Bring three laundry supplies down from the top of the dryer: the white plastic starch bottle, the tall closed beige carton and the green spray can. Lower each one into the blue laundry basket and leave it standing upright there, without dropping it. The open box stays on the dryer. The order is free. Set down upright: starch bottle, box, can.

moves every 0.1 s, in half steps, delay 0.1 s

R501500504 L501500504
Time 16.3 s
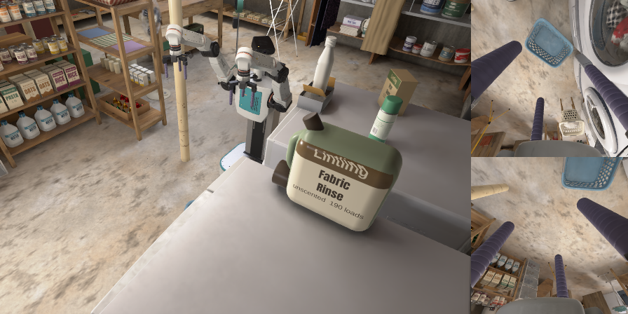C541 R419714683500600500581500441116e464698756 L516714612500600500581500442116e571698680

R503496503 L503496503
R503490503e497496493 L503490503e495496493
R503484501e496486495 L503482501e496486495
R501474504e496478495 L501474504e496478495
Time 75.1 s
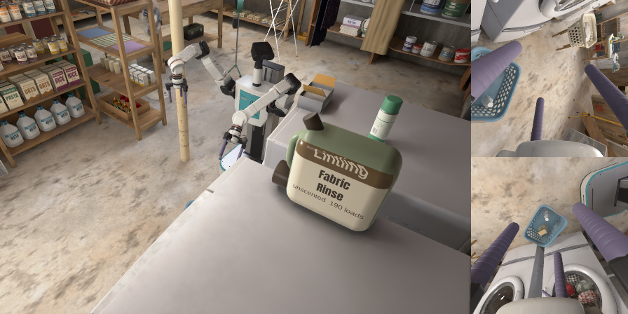C541 R417761688501600500511500599100e445710782 L497775562470557424455421458116e591711669

hold
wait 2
R501494502 L501494502
R501488502e498492494 L501488502e496494495
R503480501e498482494 L501480502e496484495
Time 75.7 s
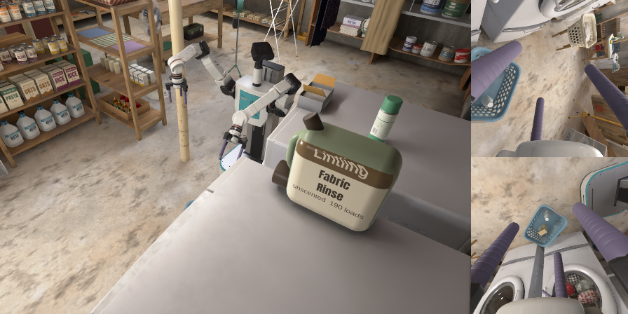C541 R417761688501600500511500599100e445710782 L497775561470557424455421458116e591711669

R503474503e498476494 L501472504e496476495
R501468504e498470494 L503466503e496472495
R501460502e499464492 L503460501e496466495
R501454502e501460491 L501454502e496464495
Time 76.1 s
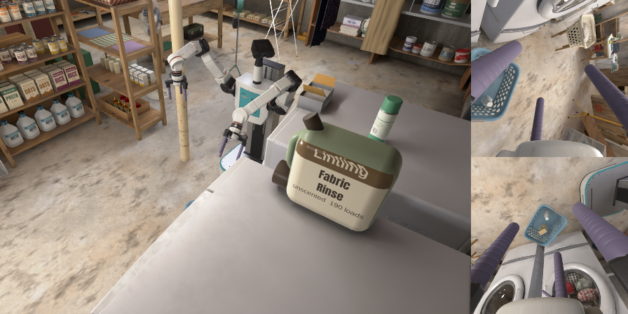C541 R417755688501600500511500599100e445705782 L497769562470557424455421458116e591705669

R503448501e503460490 L501448502e497462497
R503450501e501460491 L501450502e497462497
R503454501e499462492 L501454502e496462495
R501458502e497462493 L503458501e496464495
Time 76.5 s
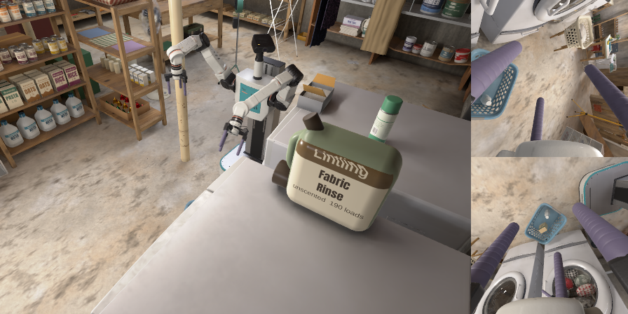C541 R417745688500600500511500599100e446696782 L497759562470557424455421458116e592696669

R501460502e498462494 L503458501e496464495
R501458502e500462494 L501458502e496464495
R503456503e500462494 L501456502e496464495
R503458503e500462494 L501458504e494464496
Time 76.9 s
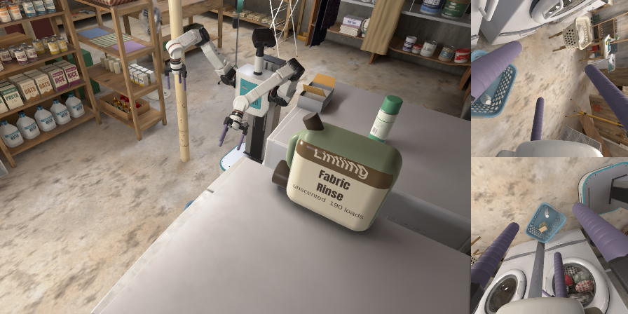C541 R417736688501600500511500599100e446687782 L497750561470557424455421458116e592687669

R501458502e499462492 L501456504e496464495
R501460502e499462492 L501458502e495464493
R501458502e499462492 L503456501e496464495
R503458501e499462492 L503458501e494464496
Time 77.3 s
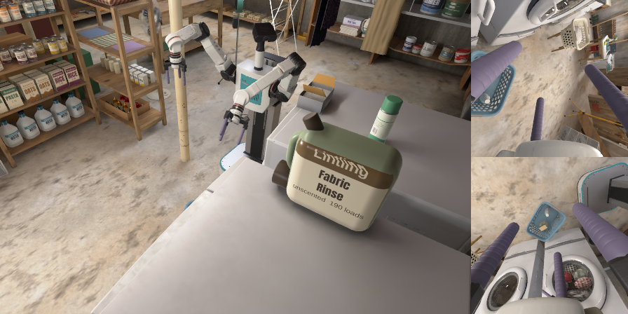C541 R417727688501600500511500599100e446678782 L497741562470557424455421458116e592678669

R503458503e498462494 L501458502e494464496
R501460504e498462494 L501460502e493464494
R501458502e499462492 L501458502e496464495
R503458501e499462492 L503458503e496464495
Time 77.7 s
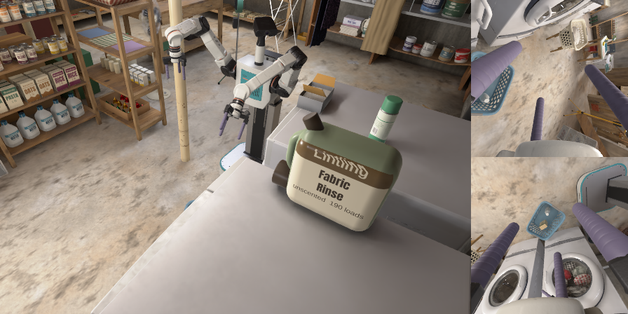C541 R417718688500600500511500599100e446669782 L497732561470557424455421458116e592669669

R503460501e497462493 L503458503e496464495
R501458502e497462493 L503458501e493464494
R501458504e499462492 L501458502e493464494
R501458504e499462492 L501458502e493464494
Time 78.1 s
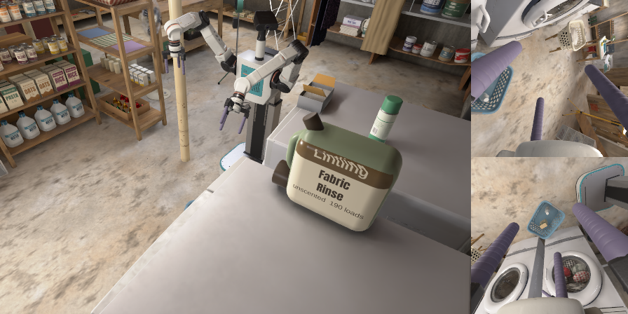C541 R417709688500600500511500599100e446660782 L497723561470557424455421458116e592660669

R503456501e499462492 L501456504e496464495
R503458501e499462492 L501458504e495464493
R503458503e499462492 L503458501e495464493
R501458504e499462492 L503458501e493464494
